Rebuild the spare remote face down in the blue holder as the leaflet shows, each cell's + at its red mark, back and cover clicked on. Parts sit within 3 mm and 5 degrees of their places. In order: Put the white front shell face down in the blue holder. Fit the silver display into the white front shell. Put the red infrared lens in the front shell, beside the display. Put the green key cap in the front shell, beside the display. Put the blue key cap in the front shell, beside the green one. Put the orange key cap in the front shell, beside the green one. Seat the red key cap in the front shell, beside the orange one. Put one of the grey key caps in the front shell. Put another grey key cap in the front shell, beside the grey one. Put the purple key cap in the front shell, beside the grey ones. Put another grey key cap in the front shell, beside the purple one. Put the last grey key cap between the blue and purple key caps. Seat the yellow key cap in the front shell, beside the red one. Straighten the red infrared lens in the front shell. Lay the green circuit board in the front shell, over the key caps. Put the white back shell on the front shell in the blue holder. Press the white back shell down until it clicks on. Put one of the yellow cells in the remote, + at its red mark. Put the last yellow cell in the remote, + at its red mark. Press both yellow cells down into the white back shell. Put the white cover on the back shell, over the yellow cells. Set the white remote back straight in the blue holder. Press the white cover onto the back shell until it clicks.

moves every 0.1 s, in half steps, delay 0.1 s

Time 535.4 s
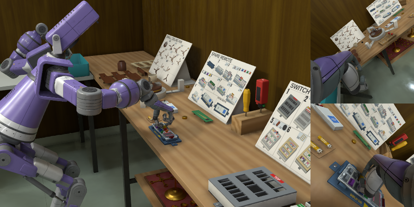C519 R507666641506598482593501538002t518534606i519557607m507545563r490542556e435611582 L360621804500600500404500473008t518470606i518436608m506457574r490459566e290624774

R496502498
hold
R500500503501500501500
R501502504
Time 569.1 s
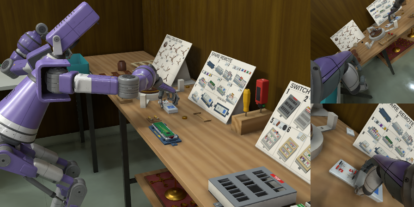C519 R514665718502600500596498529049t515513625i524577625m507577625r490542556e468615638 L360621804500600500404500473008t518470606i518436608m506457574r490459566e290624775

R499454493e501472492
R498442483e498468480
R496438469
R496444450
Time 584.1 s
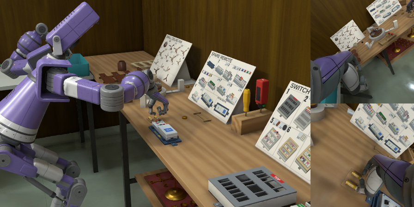C519 R499667677483598493591519538007t518531606i518563607m506544574r490541566e455616601 L360621804500600500404500473008t518470606i518436608m506457574r490459566e290624775

R502522506
R501518501
R500514500
R500508500
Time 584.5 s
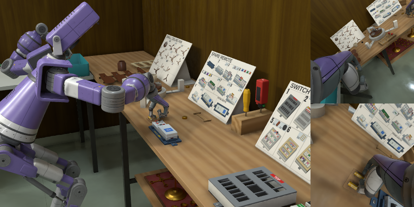C519 R499671678483598493591519538007t518531607i518563607m506544574r490541566e455617602 L360621804500600500404500473008t518470606i518436608m506457574r490459566e290624775

R500506500499500501500
hold
Ri499501502
hold
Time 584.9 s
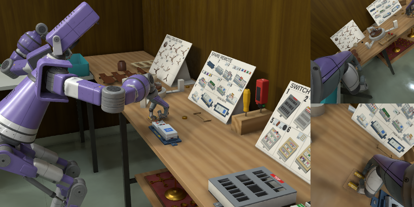C519 R499671678483598493591519538007t518531607i518562606m506543574r490541566e455617602 L360621804500600500404500473008t518470606i518436608m506457574r490459566e290624775

Rt500505500i500497502
R497504500
Ri500496501
Rt500498500i500496501
Ri500496500
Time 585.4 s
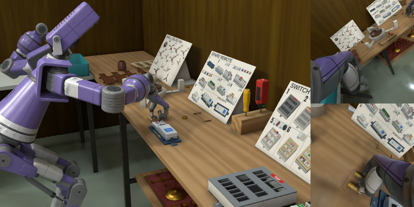C519 R499671678483598493591519538002t518534607i518559607m506543574r490541566e455617602 L360621804500600500404500473008t518470606i518436608m506457574r490459566e290624775

Rt500498499i501496500
R497504500i500496501
hold
Ri500496501
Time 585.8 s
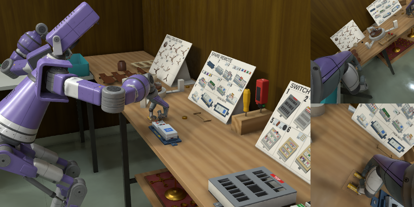C519 R499671678483598493591519538003t518532606i519555607m506543574r490541566e455617602 L360621804500600500404500473008t518470606i518436608m506457574r490459566e290624775

Rt500501500i500500499
Rt500504499i500499499m500500498r500500498
Ri500498499m500500497r500500497
Rt500504498m500500497
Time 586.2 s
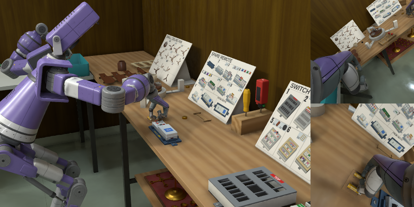C519 R499671678482598493591519538001t518533606i519554607m506544573r490541565e455617602 L360621804500600500404500473008t518470606i518436608m506457574r490459566e290624775

Rt500504498m500500497r500500497
Ri501496498m500500497r500500497
Rt501504497m500500497r500500497
hold
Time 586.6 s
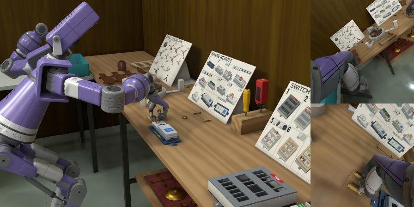C519 R499671678483598493591519538000t518534607i519554607m506544569r490541562e455617602 L360621804500600500404500473008t518470606i518436608m506457574r490459566e290624775

Rt500504497m500500497r500500497
R499500501
R500492500m500500497r500501497
R499480499
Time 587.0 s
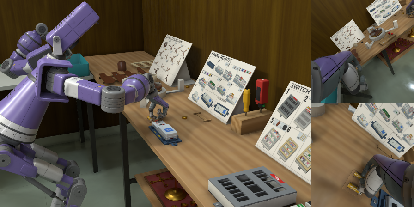C519 R499670678482598492591519538000t518534606i519555608m506544566r490541558e455617602 L360621804500600500404500473008t518470606i518436608m506457574r490459566e290624775

R500462494i501494497m500501497
R502446490499500499500t500503498r499501499
R504432480497498497500e494466487
R506426471496498493500e488466481
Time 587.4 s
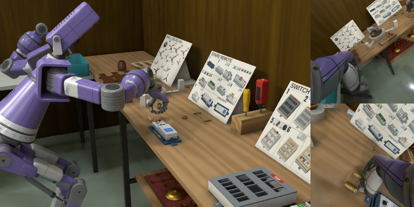C519 R499660676483598492591519538000t518534606i519554608m506545563r490542556e454613601 L360621804500600500404500473008t518470606i518436608m506457574r490459566e290624775

R508434458494498490500
R509446444490496485500
R511470431487496482500
R515490423486496478500
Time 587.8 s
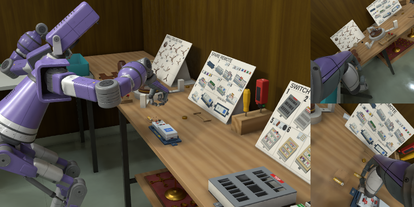C519 R501649664494599485591512539000t518534606i519554608m506545563r489542556e449609594 L360621804500600500404500473008t518470606i518436608m506457574r490459566e290624775

R513516421487498479500
R513534424488498481500
R511544437492498488500
R509542452495498494500
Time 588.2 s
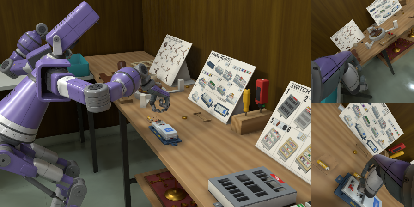C519 R505654649507597477592503540000t518534606i519554608m506545563r489542556e440610585 L360621804500600500404500473008t518470606i518436608m506457574r490459566e290624775

R508536466497500497500
R504526478
hold
R500504497
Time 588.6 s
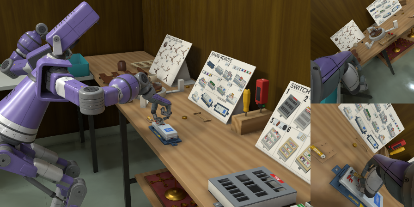C519 R506660644508597476592502540000t518534606i519554608m506545563r489542556e437611583 L360621804500600500404500473008t518470606i518436608m506457574r490459566e290624775

hold
hold
R501500499503502500500
R506502498506506500500
R506506498506504500500
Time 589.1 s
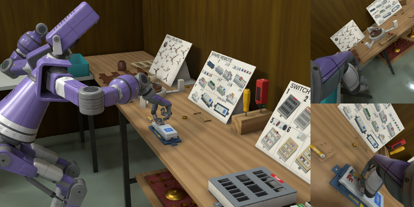C519 R506660644507597478592502538000t518534606i519554608m506545563r489542556e437611583 L360621804500600500404500473008t518470606i518436608m506457574r490459566e290624775

R503508500t500503499i501494496r500501499
R500510500
R499508501501502501500
R499506501504502502500
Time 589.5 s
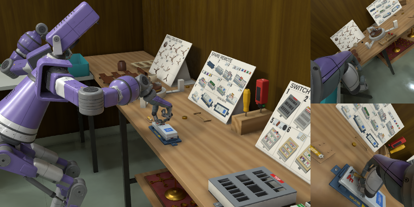C519 R506662644507598479593501538000t518534607i520554608m506545563r489543555e436611583 L360621804500600500404500473008t518470606i518436608m506457574r490459566e290624775

R498504504507500502500
R498504504507500502500
R498504504508500503500
R500504503512500505500
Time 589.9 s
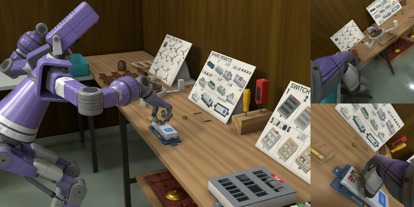C519 R506663644505599484593501537001t518534607i520554607m506545563r489543555e436611582 L360621804500600500404500473008t518470606i518436608m506457574r490459566e290624775

R500506500515498505500
R500506500517498507500
R500508500517500507500
R500506500515500505500
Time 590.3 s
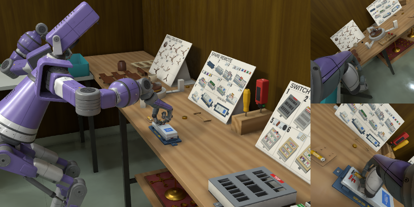C519 R506664645501600496592501538001t517534607i520554607m506545563r489543555e433611580 L360621804500600500404500473008t518470606i518436608m506457574r490459566e290624775

R501506499514500504500
R501506499508500503500
R500506500
hold
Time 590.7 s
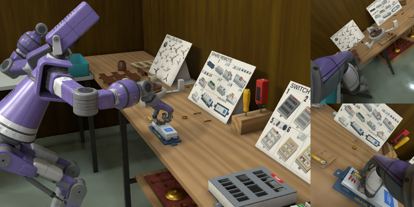C519 R506664645499600502592500538000t518534607i520554607m506545563r489543555e432611580 L360621804500600500404500473008t518470606i518436608m506457574r490459566e290624775

hold
Rt500502499i500497498
Rt500500501i500499500
Rt500499500i500501500
Rt500498500i500502500
Rt500497500i500503500
Rt500496501i500503500
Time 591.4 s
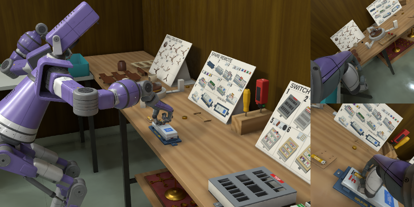C519 R506664645499600502592500538003t517532606i520555607m506545563r489543555e432611580 L360621804500600500404500473008t518470606i518436608m506457574r490459566e290624775

Rt500496501i500503500
Rt500496500
Rt500497500
hold
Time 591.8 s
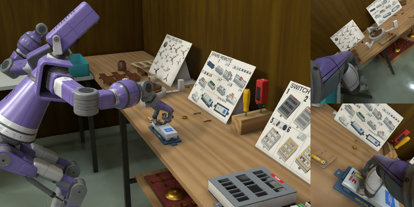C519 R506665645499600502592500538008t518528606i520558607m506545563r489543555e432611580 L360621804500600500404500473008t518470606i518436608m506457574r490459566e290624775

hold
R500496500t499498500i499504500m500499503r500499503
R500486500m500500506r500499505
R500466503t500500501i499503501m500500506r500499505
R497448508t500503500m500500506r500499505
